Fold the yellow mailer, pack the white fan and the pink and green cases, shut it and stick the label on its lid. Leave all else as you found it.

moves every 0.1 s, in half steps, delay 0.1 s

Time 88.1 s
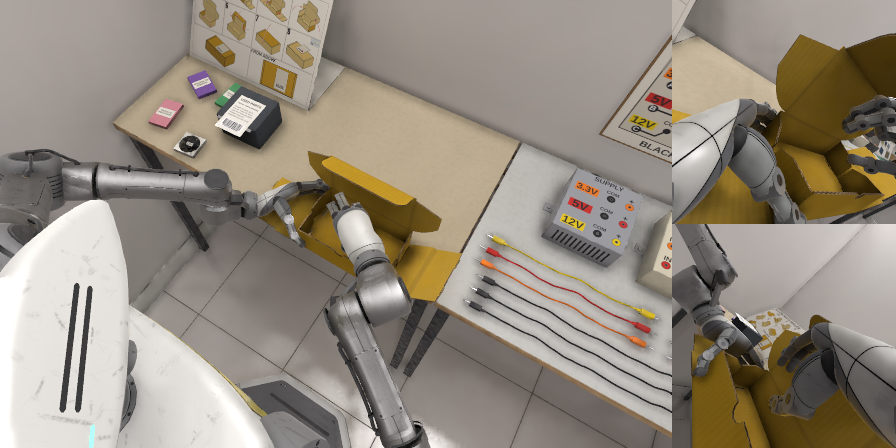C561 R497707368494576564469437572044t514521634i526581635m507581635r489543572e525715238 L484726380582529450448500415104t507521627i526376626m507376628r489375624e352674372

R477484529520528518500 Lt491466506
R477484527517530520500 Lt491467506r500510504
R485486529514524517500e381500520 Lt491467506
R504492535508514509500e463498533 Lt491467506i499513504
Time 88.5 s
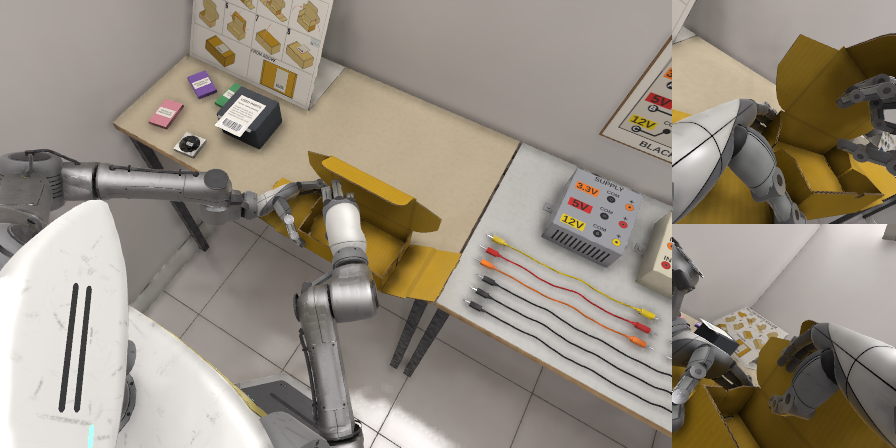C561 R492703374497567574493426567044t514521634i526581635m507581635r489543572e494720240 L484726380581529450448500415104t508521627i526376626m507376628r490375624e352674372

R521496540e527498542 Lt491467506m499513503r501511504
R532496541494502500500e554496550 Lt491467506
R532496541485500500500e550490557 Lt490467506r500512504
R529498542484500499500e536488561 Lt490467506
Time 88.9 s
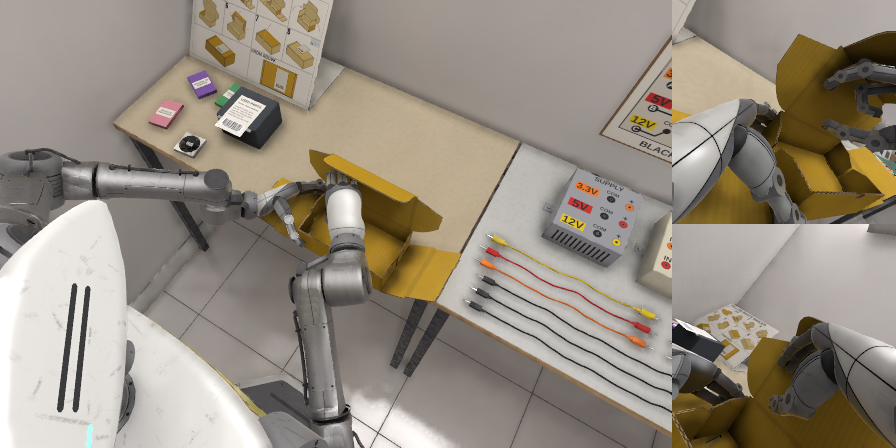C561 R495702383499566575500425566044t514521634i526581635m507580635r489543572e495720248 L484726380582530450448500415104t508521627i526376626m507376628r490375625e353674373

R527504542482500499500m500502501 Lt490467506
R526512539482502499500 Lt490468506i500512504r501512504
R517510520487500500500m500505502 Lt490468506
R490492472506498500500m500506502 Lt490468506
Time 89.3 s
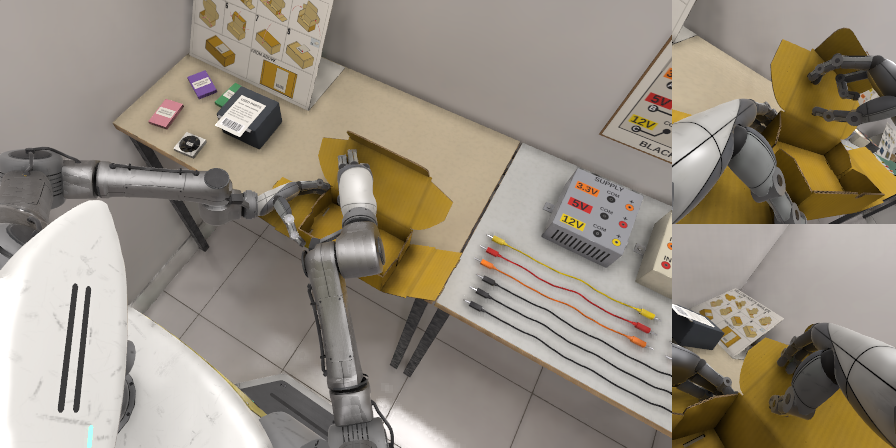C561 R501704392500575566500434575042t514521634i526581635m507578634r489543572e502717260 L484726380581530450448499415104t508521627i526376626m507376628r489376625e353673373

R480480429515494498500 Lt490468506
R503482413504484499500m499504501 Lt489468506
R532492414492472500500 Lt489468506
R548498416485466500500m500498499 Lt489468506
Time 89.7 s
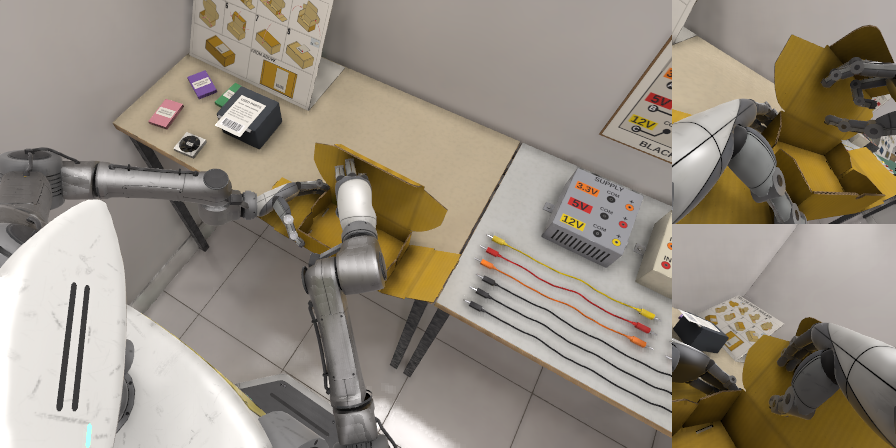C561 R499701381497573568495432573045t514521634i526581635m507584636r489543572e507718250 L483726380581530450448500415104t508521627i526376626m507376628r490376625e352674373

R550498417484466499500 Lt489468506i500511504
R548496423482468497500 Lt489468506
R550496432483468495500m500499500 Lt489468506r500512504
R557496442481468492500 Lt489468506
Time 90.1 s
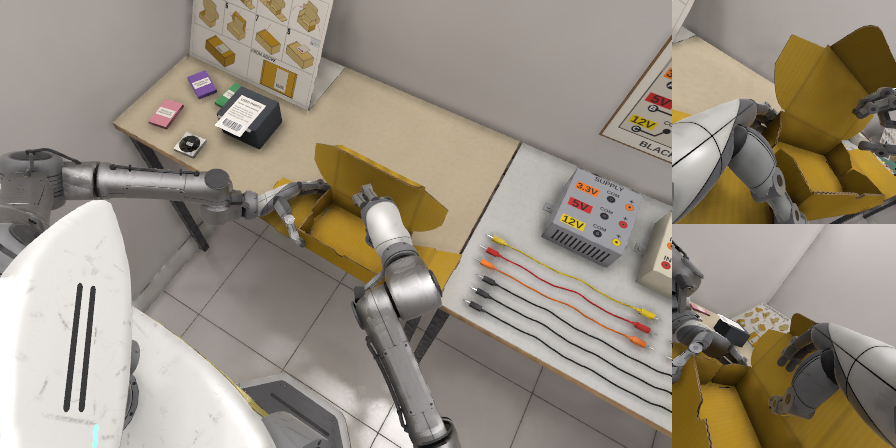C561 R509701365484580557477440577044t514521634i526581635m507582635r489543572e543708238 L484726380581530450448500415104t508521627i526376626m507376628r490376625e352674372

R564496448482468490500 Lt489468505i499510503
R567494451482468490500 Lt489468505
R567494451480468492500 Lt489468505
R567496451480470492500 Lt489469505r501513504
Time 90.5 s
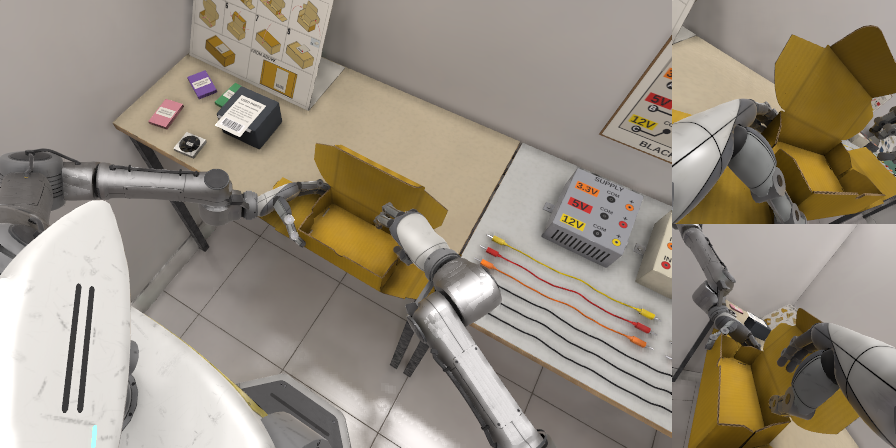C561 R522701353479588543455452576044t514521634i526581635m507581635r489543572e573681231 L484726380581530450448500415104t508521627i526376626m507376628r490376625e352674372

R567496451480470490500 Lt488470505
R569498452482470490500e543382503 Lt488470505i500509503
R573500453484470491500 Lt488471505
R579504453488470492500 Lt488471505
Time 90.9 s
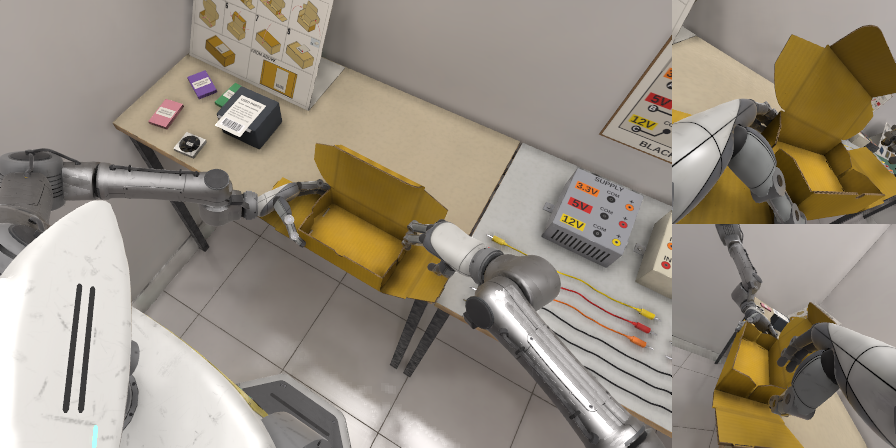C561 R536702343479594526437466570044t514521634i526581635m507581635r489543572e588650230 L484726380581530450448500415104t508521627i526376626m507376628r490376625e352674372

R585508453492470493500 Lt488471505
R588512451493470494500 Lt488471505
R573510457495474496500 Lt488471505
R540504477496484499500 Lt488471505
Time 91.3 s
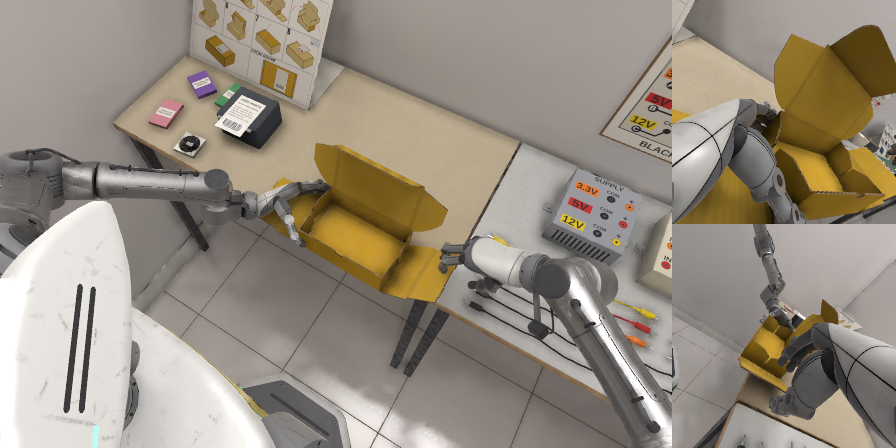C561 R554704333480597516422474556044t514521634i526581635m507581635r489543572e589644228 L484726380581530450448500415104t508521627i526376626m507376628r490376625e352674372

Lt488471505
Lt487471505
Lt487471505m500513503
Lt487471505i500508503
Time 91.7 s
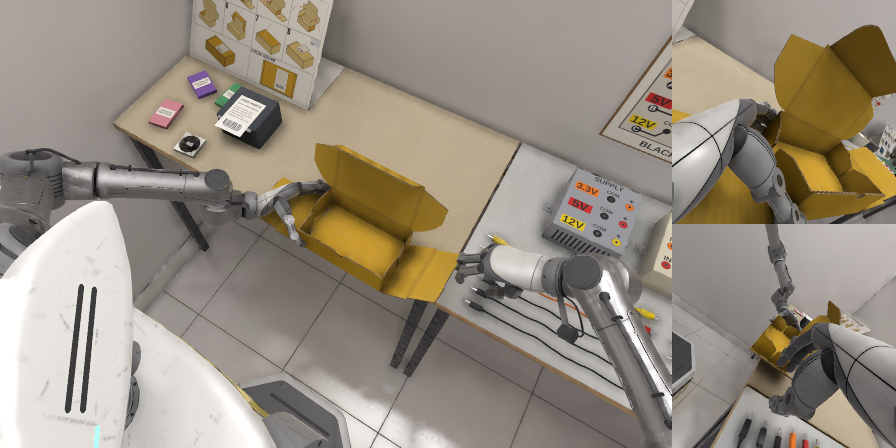C561 R559704330479597514418475551044t514521634i526581635m507581635r489543572e589645228 L484726380581530450448500415104t508521627i526376626m507376628r490376625e352674372

Lt487471505
R499500496 Lt487471505
Lt487471505r500514505
Lt487471505
Lt487471505
Lt487471505r500515505
Lt487473505i500507503
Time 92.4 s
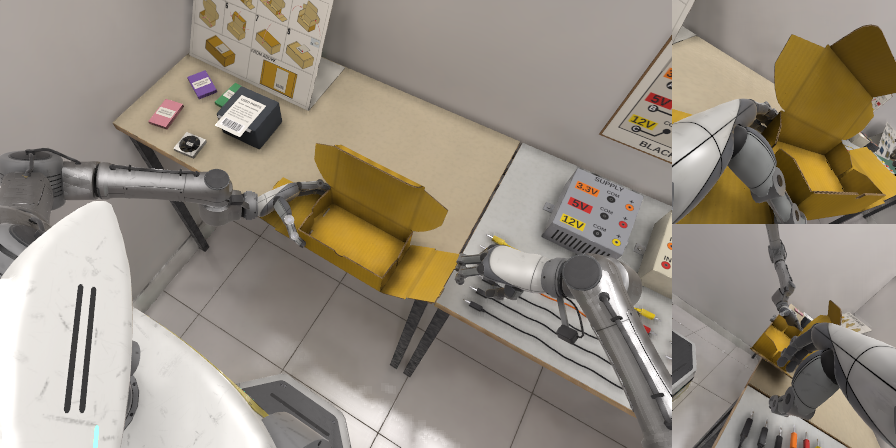C561 R559705330479597513418475551044t514521634i526581635m507581635r489543572e589644228 L484726380581530450448500415104t508521627i526376626m508376628r490376625e352674372

Lt487478504i500504501m499511502r500514505
R499500498 Lt486481504i500503501m499510502
R500520494505502506500 Lt486483503
R500544487509504513500 Lt486484503i500502501m500509502
R498558485511504518500 Lt487485503r501513504
R496558484513504521500e482554490 Lt487485503i499502501
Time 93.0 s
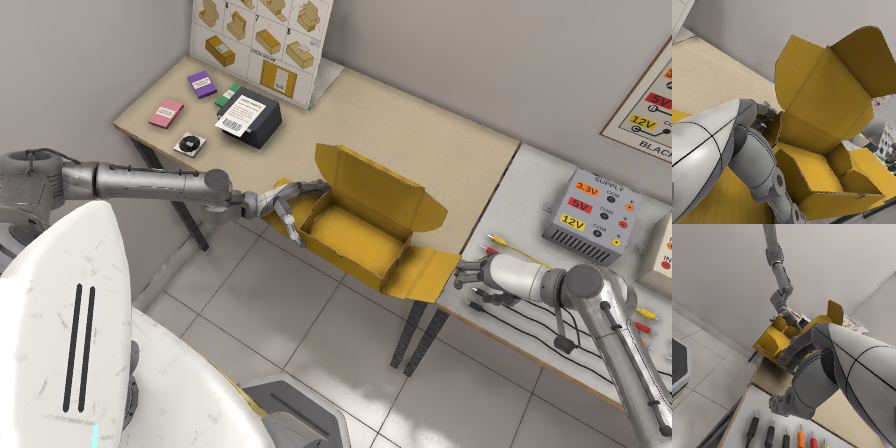C561 R559711328473595517420468551044t514521634i526581635m507581635r489543572e588648226 L484726380581530450448500415104t508521627i526375626m507376628r490376626e352674372

R484550499509502513500 Lt487486503
R468538515 Lt488486503m500508502
R454524528502500501500 Lt488486503r501512504
R449510531 Lt488486503
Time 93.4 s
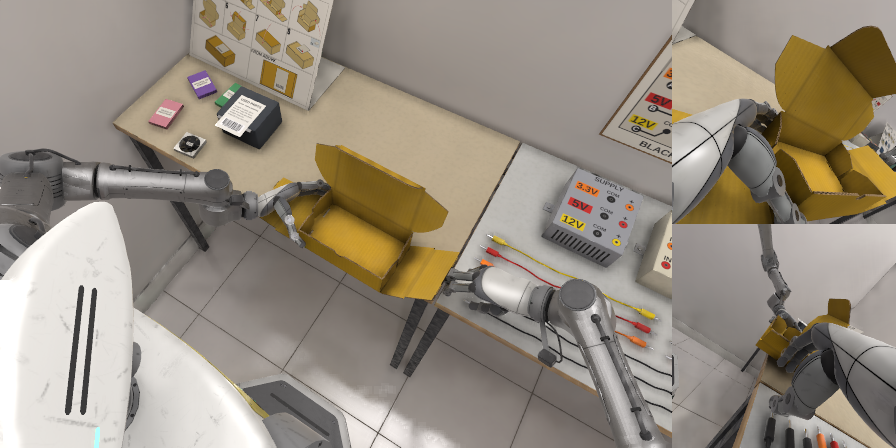C561 R555721330466591522424459550044t514521634i526581635m507581635r489543572e585658226 L484726380581530450448500415104t507522626i526375626m507376629r490376626e352674372

R449502531 Lt488486503
R449498531e499508531 Lt488486503
R448494532e500502534 Lt488486503
R448492532 Lt488486503
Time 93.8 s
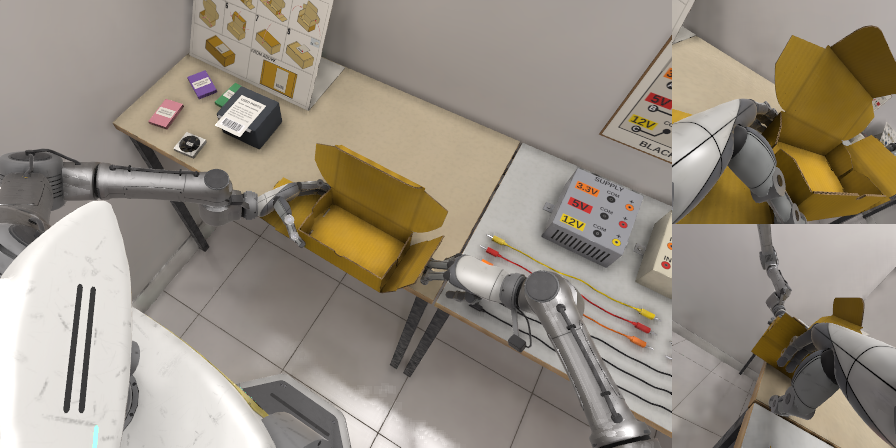C561 R544722337466591523424459550044t514521634i526581635m507581635r489543572e584661231 L484726380581530450448500415104t507522626i526375626m508376629r490376626e352674372

R449488531 Lt488486503
R451484529 Lt488486503r500511504
R467484519 Lt488486503i500502501
R486492506 Lt488486503
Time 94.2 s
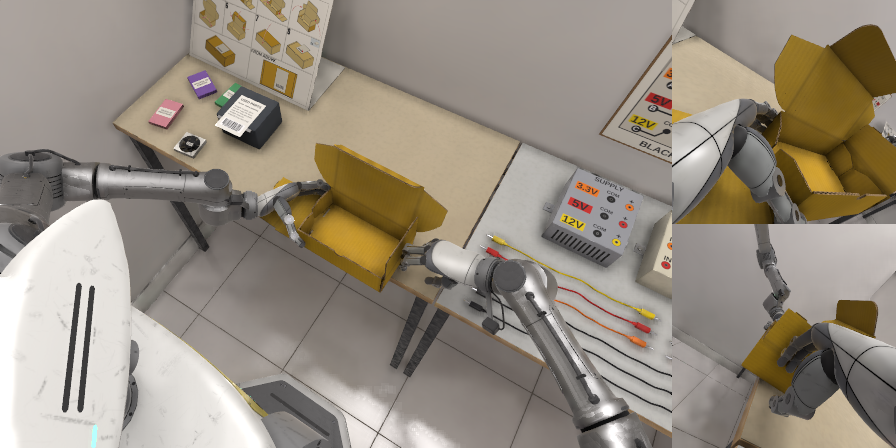C561 R534719344466591523424459550044t514521634i526581635m507580635r489543572e584662238 L484726380581530450448500415104t507522626i526375626m508376629r490376626e352674372

R496496499500500500500 Lt488486503
Rm501504501 Lt488486503m499508502r501510503
Lt488486503
R492480498500504500500 Lt488486503
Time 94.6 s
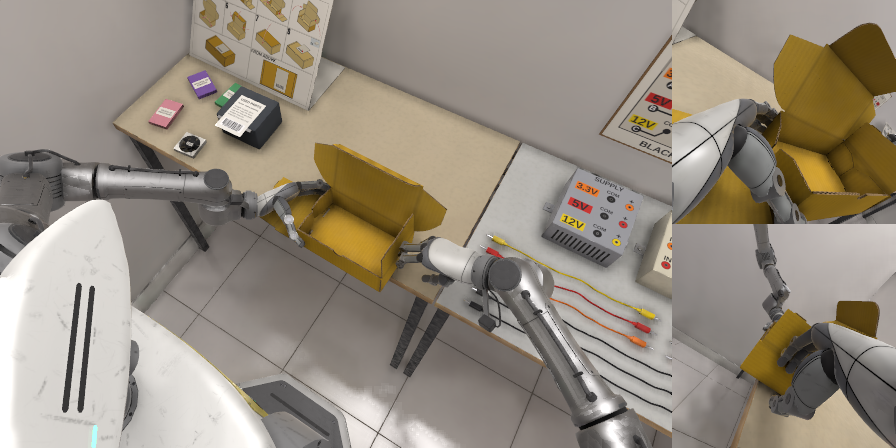C561 R533719344466591523424459550043t514521634i526581635m507579635r489543572e584662239 L484726380581530450448500415104t507522626i526375626m507376629r490376626e352674372

R486458498500510500500m500505501 Lt488486503m499508501
R483446507499506498500 Lt488486503
R482448520497498495500e513466533 Lt488486503
R474468530496496493500 Lt488486503
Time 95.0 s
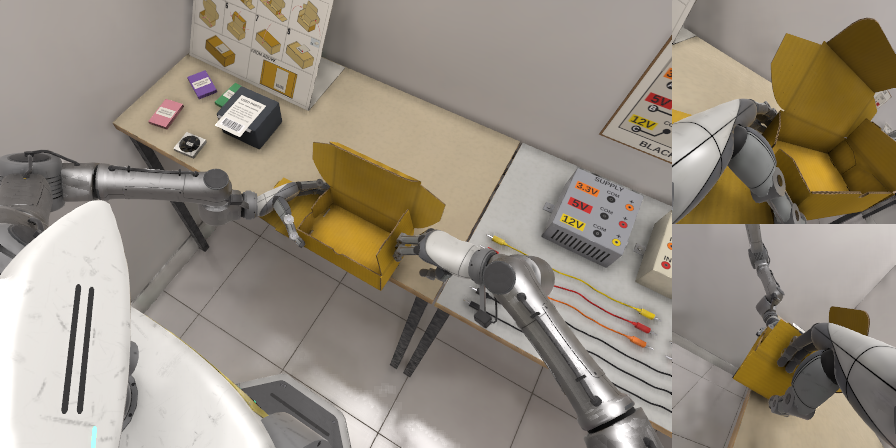C561 R531710345468592523426460554044t514521634i526581635m507581636r489543572e586658238 L484726380582529450448500415104t507522626i526374626m507376628r490376626e352674372

R465488533495496494500m500504500 Lt488486503
R460506530497498495500 Lt488486503
R462518522 Lt487486503r500511503
R473528515497500495500i500502501 Lt487486503
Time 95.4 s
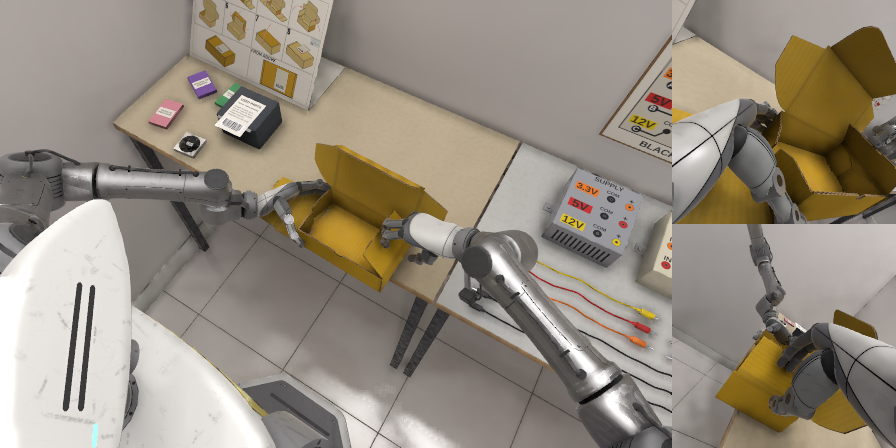C561 R524709352471594520423465553044t514521634i525580635m507582635r489543572e586655247 L484726380581529450448500415104t507522626i526375626m507376628r490376626e352674372

R485536508496500493500 Lt487486503
R490538505491500487500i500502501 Lt487486503r501512504
R490534505485500479500m500500501 Lt487486503
R490526505481500471500m500497500 Lt487485503
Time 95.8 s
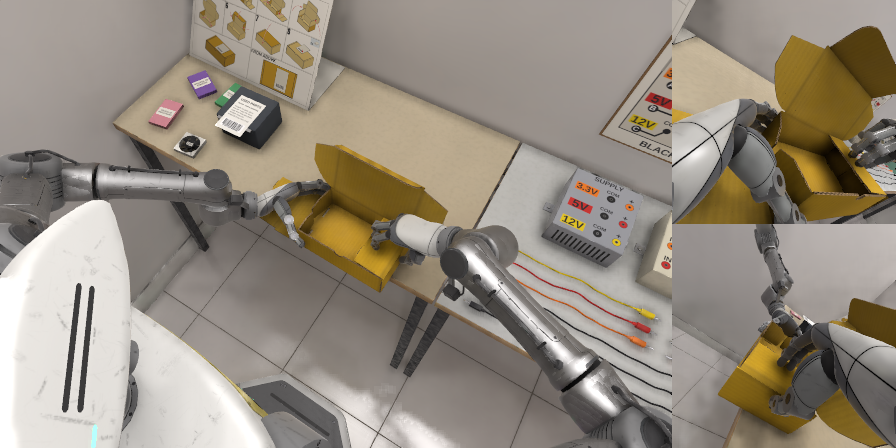C561 R521716353477596515421473554046t514521634i526581636m507585636r489543572e584658253 L484726380582530450448500415104t507522626i526375626m507376628r490376625e352674372

R491518503482500470500i500501500 Lt487485503
R493512502481500471500i500500499m500497499 Lt487485503
R493512502481500471500i500499499m500498500e491480556 Lt487486503
R493512502481500471500e488480559 Lt487486503
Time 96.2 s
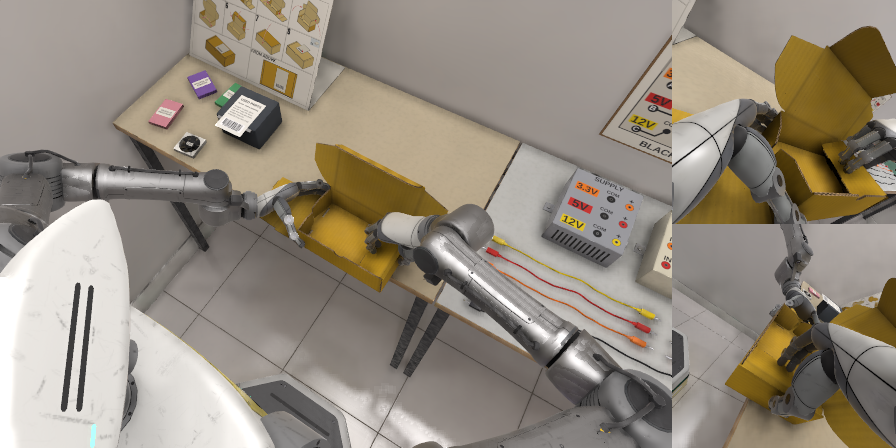C561 R520720354498600501417497556045t514520634i526582635m507581635r489543572e583655263 L484726380582529450448500415104t507522626i526374626m507376628r490376625e352674372

R496510501481500471500e485486556 Lt487486503
R498506499487500481500 Lt487485503
Lt487485503
R499498498499500498500 Lt487485503
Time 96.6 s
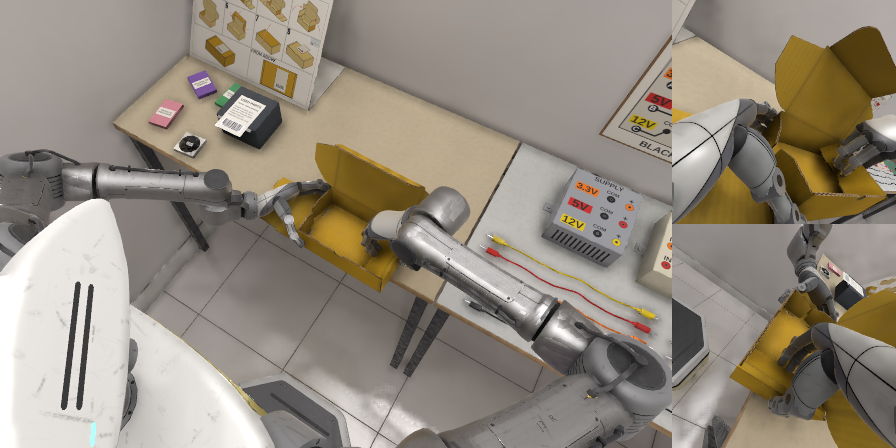C561 R520722354514599490419517556045t514520634i526581635m507580635r489543572e581652274 L484726380582529450448500415104t507522626i526374626m507376628r490376625e352674372

Lt487485503
Rm499500501 Lt487485503
R501500498 Lt486484503i500503501
R503502497500498500500i500496500 Lt486470505i500510504m500513503r501514504
R506504495501496498500i500493500 Lt486466505i500512504m500514503
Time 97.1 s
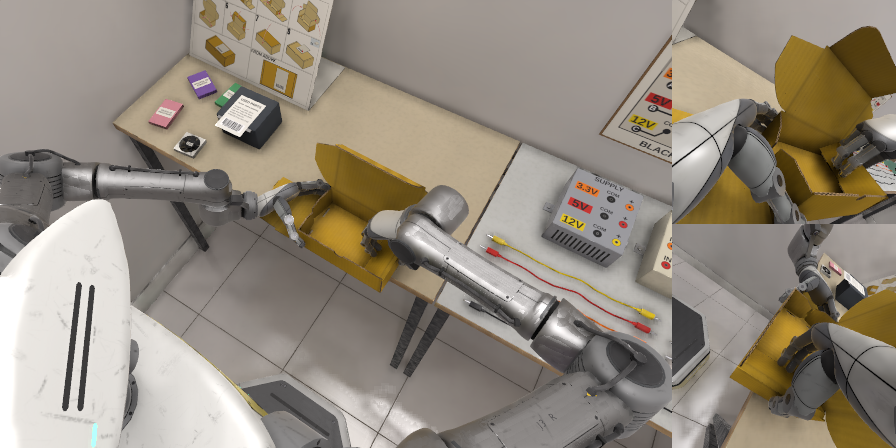C561 R520722354514598490419517556045t513520634i526581635m506581636r489543572e581652274 L484726380582529450448500415104t507522626i526374626m507376628r490376625e352674372

R507506496499496498500m501499499 Lt487464504i499514505m500517503r501515505
R507506496499494498500t500508499i500499500m501495499r500500499 Lt487465504i499513505m499517503
R507506496499494498500t500508499r500501498 Lt486467504m499516503
R508506494499494498500t500507499i499498499m500495499r500501497 Lt486469504i499512504r500516505
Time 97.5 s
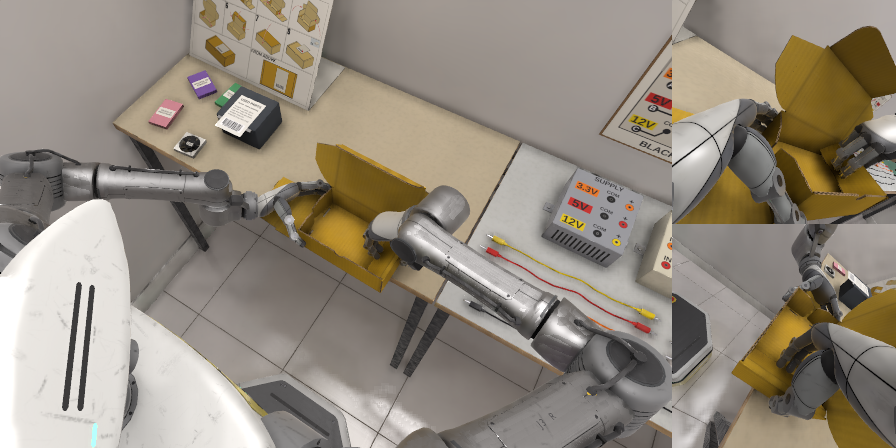C561 R521723354516598490417518553041t514522634i526578635m507579635r489543571e581651275 L484726380582529450448500415104t508520627i527375626m508375629r490375625e352674372

R507504496t500505499i499496499m499495499 Lt486471504i499511504
R507504496501494498500t500503500m499495499 Lt491477505i499509504m499513503r500510503
R507504496501494498500t500503500i500497500m500496499 Lt495490503i500504502m500505502r500506502
R507504496499494498500t500503500m500496499 L501498498t500500499i501500500m501500500r501500500
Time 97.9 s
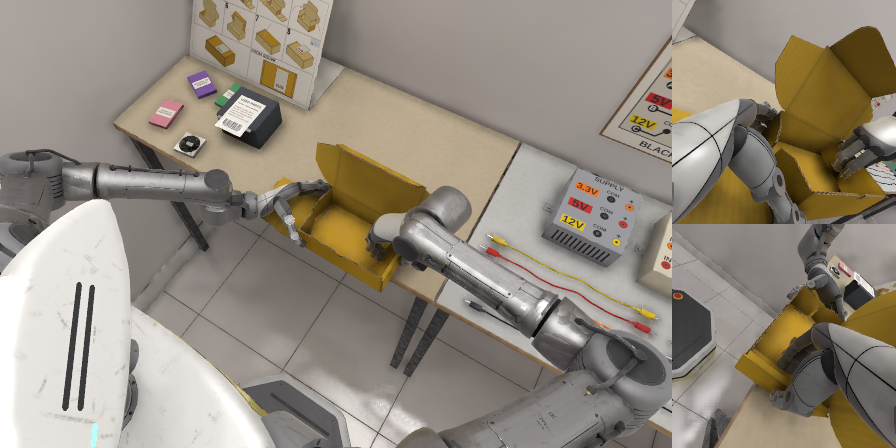C561 R523724353517598490415520549032t515529633i525577635m506577635r489544569e581651275 L484726380582529450448500415104t508521627i526375626m507375629r490375625e352674372

R506502495500496500500t500502500i500497500 Lt500500499i500500499m500500499r500499500
R503498497501498502500t500502500i500496500m500497500 L501498496t500501500i500500499m500500499r500499499
R503496497501500504500t500502500m500497500 Lt500503499i499501500m499500499
R501494496503500505500t500502500i500496500m500497500r500500499 Lt499505499i500499499m500499498r500499498
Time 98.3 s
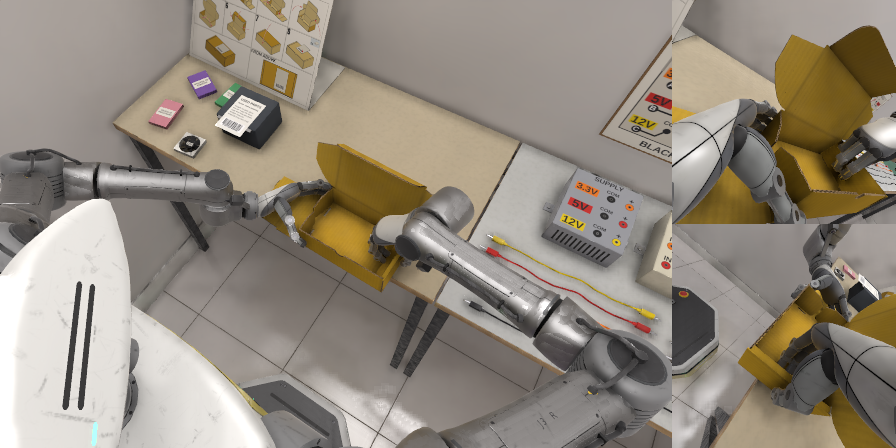C561 R524725353517598491414519547027t515531633i525575635m507573634r489544568e581651274 L484726380581529450448500415104t508520627i527372624m508372627r490372624e352674372

Rt500504499i500496499m500496499 Lt499510496i499494495m499495494r500496496
Rt500505499i500495499m500496499 Lt499510495i499493494m499495494r499494494
Rt500507498m500496499r500500499 Li498494495m499497497r499496496
Rt500508498i499496499 Lt500504497i499496497
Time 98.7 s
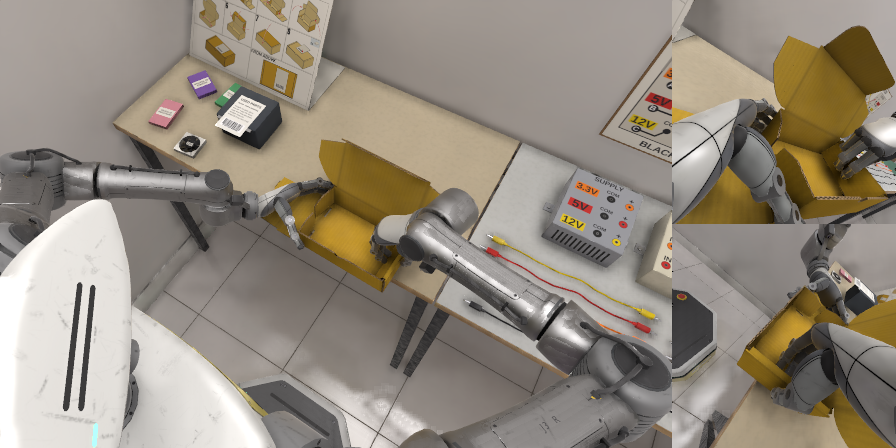C561 R524725353515599492413517547024t516532633i526572635m507571634r489544568e581651273 L484726380581529450448500415104t506529624i526367620m507368622r490369620e352674372

Rt500509498m500497500r500500498 Lt500499500i499500501m500501501r499501500
Rt500510497i499496499m500497499r500501498 Lt500498501i500503503
Rt500511497i500495499m500496499r500501497 Li500505504m500501501
Rt501512497m500495499 Lt500495503i500501500m500501500r500502502
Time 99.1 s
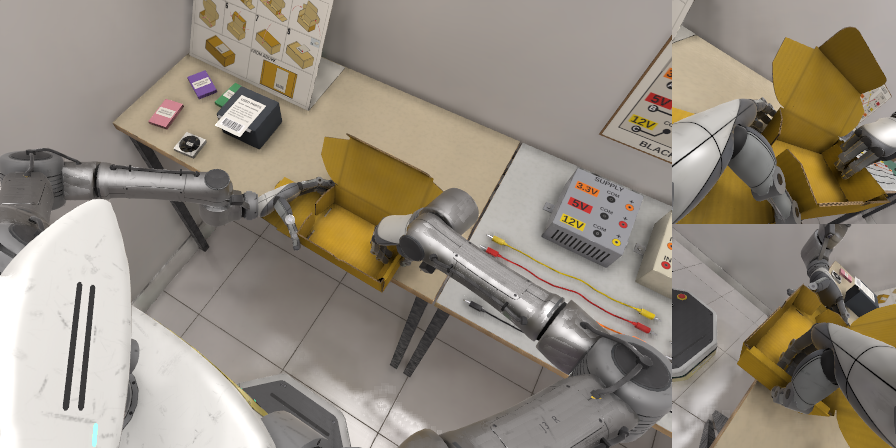C561 R524725353515599492413517547020t516533633i525570634m507569634r489544566e581651273 L484726380581529450448500415104t506534620i525365619m507367622r489368618e352674372

Rt500510497r500501497 Lt500491505i500501500m500502500r500503503
Rt500507498i500498500m500499500r500501497 Lt500491505
Rt499504499i500500501m500501500 L506500493t499493505i500502501m500502501
R496500499t499502500i500501501m500502500 L511502491t499495503
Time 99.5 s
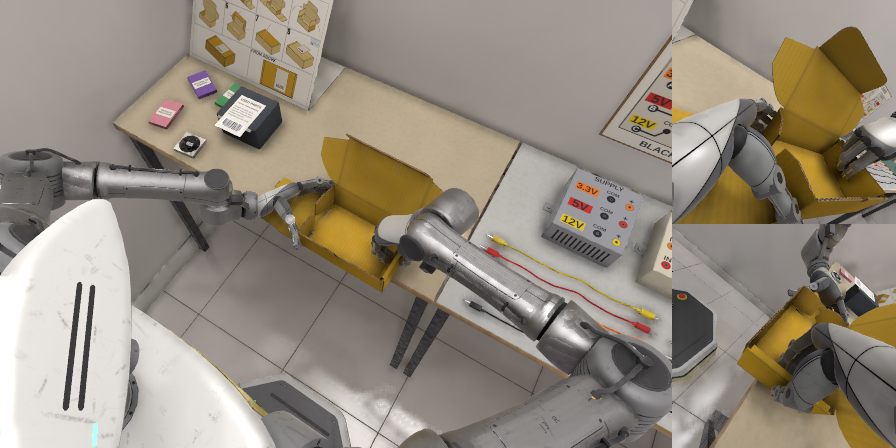C561 R524725353515599492413517547017t516534633i525568634m507566634r489546562e581651273 L484726380581529450447500415104t506530622i525365619m507368622r489371621e352674372

Rt499501500i500502500r500500501 L511502491t499497502i500502501m500502501
Rt500502500i500502500r500499503 Lt499497501
Rt500503499i500502500r500499504 Lt499496502
Rm500501501r500499504 L504500495t499496502
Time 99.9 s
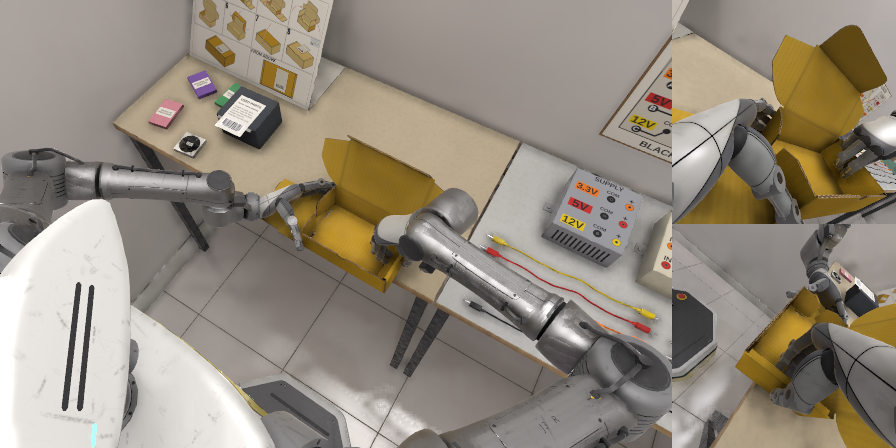C561 R524725353515599492413517547024t515529634i526570635m507568634r489546562e581651273 L485726379581529450447499415104t506530623i525366619m507369622r489371621e353674373

Rt500503499r500499503 Lt499496502
Rm500501501r500499503 Lt499498501i500501501m500501501
Rt501505499i500499500 Lt500500501
Rt501507499i500498500m500499500r499500500
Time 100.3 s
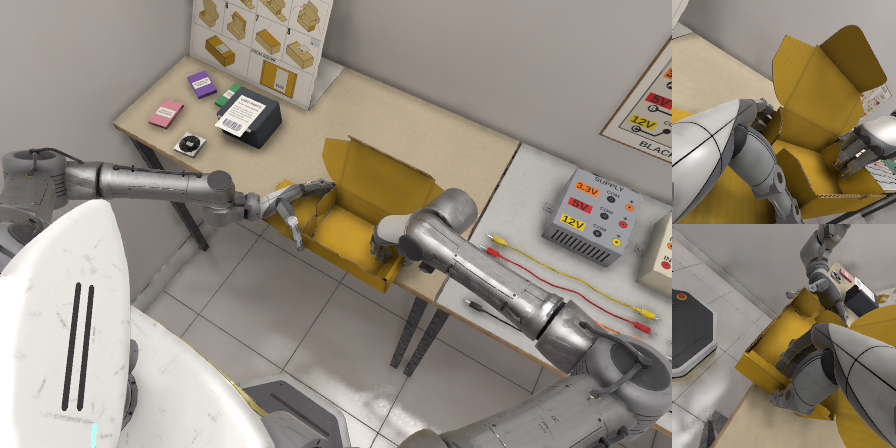C561 R524725353515599492413517547027t515528634i526571635m507570635r489544567e581651273 L485726379581529450447499415104t506530623i525366619m507369622r489371621e354674373

Rt501508499r500500498 L501500496i500501500
Rr500501497
Rt501506499 Lt500501499
Rt501505499i500499500 Lm500501500
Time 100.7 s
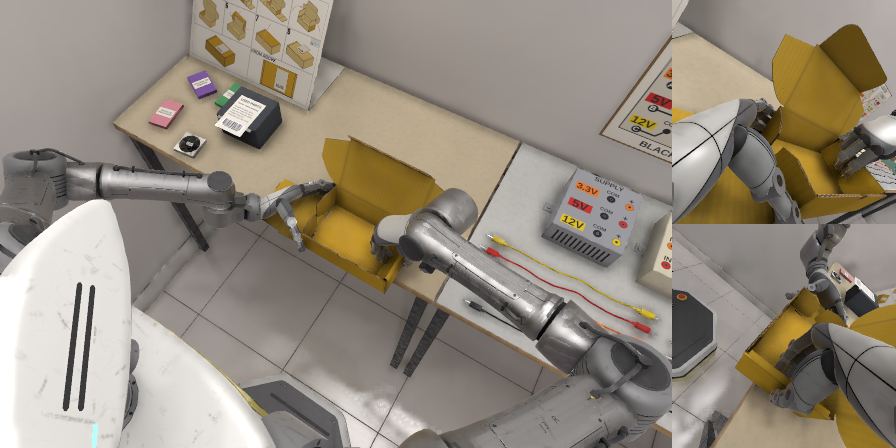C561 R524725353515599492413517547026t515528634i526571635m507570635r489544566e581651273 L486726379581529450448499415104t506529625i525366619m507369623r489371621e354674373

Rt501504499r500499501 Lt500501499
Ri499500500m500500499r500499502 Lt500499500
Rt501503500r500499503 L499498498i500501501
Lt500498501
